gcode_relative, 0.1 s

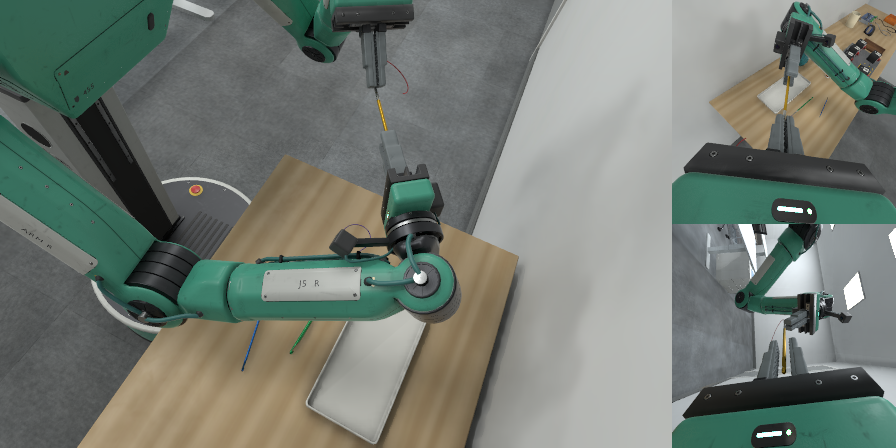R 584 20 310, -58 82 3, -6 -8 99, 16. L 522 112 328, 46 -64 -62, -82 -58 0, 3. Camera 655 -363 754, -16 47 -87, 90 44 7

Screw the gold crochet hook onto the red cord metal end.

T1 G91 G1 X0.3 Y0.0 Z-0.1 A-1.3 B1.4 C-0.1 S6.7
T2 G91 G1 X0.0 Y0.0 Z0.0 A0.0 B0.0 C0.0 S0.2
